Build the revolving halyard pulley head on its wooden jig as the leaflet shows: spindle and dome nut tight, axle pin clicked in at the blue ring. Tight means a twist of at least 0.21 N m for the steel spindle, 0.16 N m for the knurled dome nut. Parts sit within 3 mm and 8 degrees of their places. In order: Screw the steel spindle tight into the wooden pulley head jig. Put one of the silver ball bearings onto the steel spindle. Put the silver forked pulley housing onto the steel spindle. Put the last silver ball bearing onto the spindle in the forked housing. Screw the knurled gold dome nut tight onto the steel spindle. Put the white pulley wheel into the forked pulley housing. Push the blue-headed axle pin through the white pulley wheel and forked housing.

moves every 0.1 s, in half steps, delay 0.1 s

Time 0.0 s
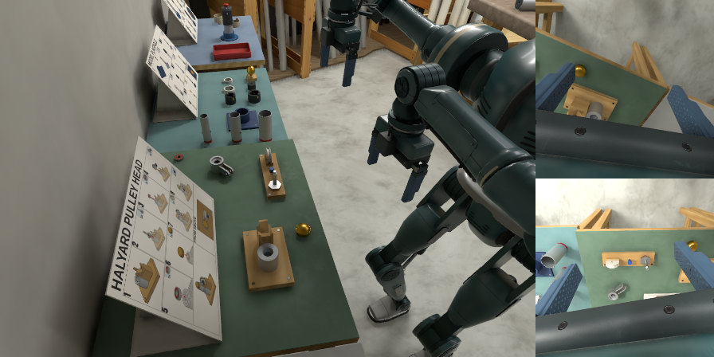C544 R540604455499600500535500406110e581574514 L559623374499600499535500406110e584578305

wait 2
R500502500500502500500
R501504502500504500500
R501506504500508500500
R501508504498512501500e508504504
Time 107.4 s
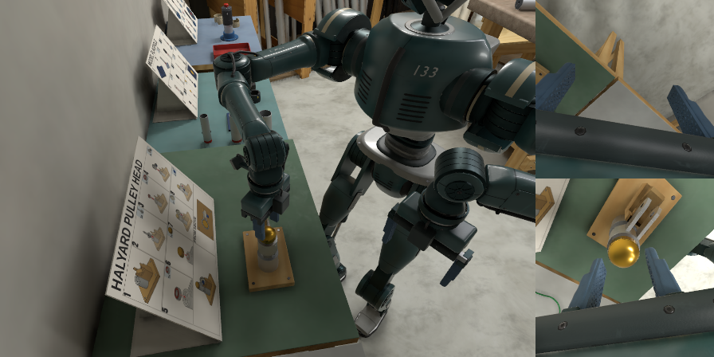C544 R495643363500600500554500584047e476590435 L564637335500600500565500424110e635590313

hold
hold
hold
B500500493
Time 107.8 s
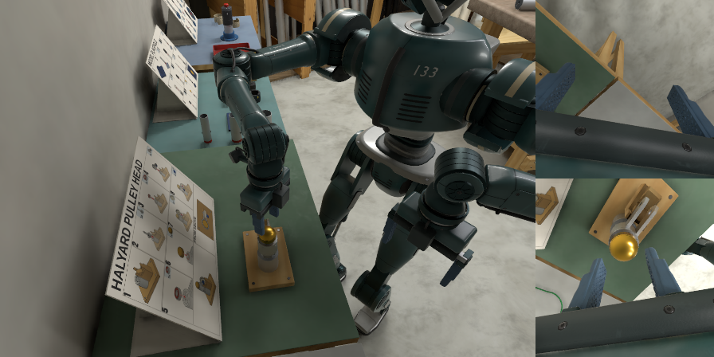C544 R495643363500600500554500584047e476590435 L564637335500600500565500424110e635590313

B500500479
B500500462
B500500447
B500500437
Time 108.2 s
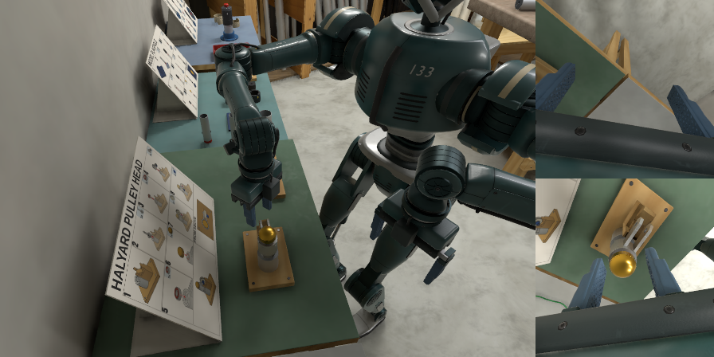C544 R487643373500600500563500578047e476590447 L554637338500600500557500418110e622590309

R500500500 B500500434
B500500434
B500500441
B500500451
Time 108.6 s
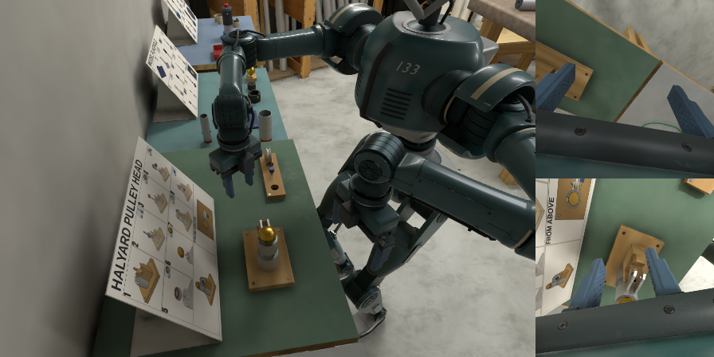C544 R475643396500600500578500563047e479590469 L533637349500600500538500408110e596590305

B500500466
B500500483
hold
hold
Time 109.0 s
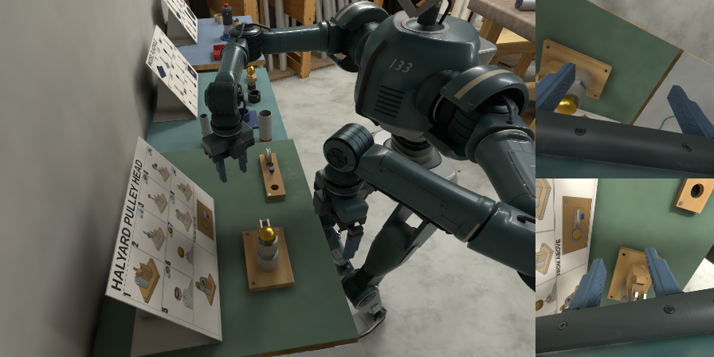C544 R474643401500600500581500559047e481590476 L529637351500600500534500406110e587590305

hold
hold
R505502513500486500484 L509500489
R509506526500466500500 L519500474500498500500
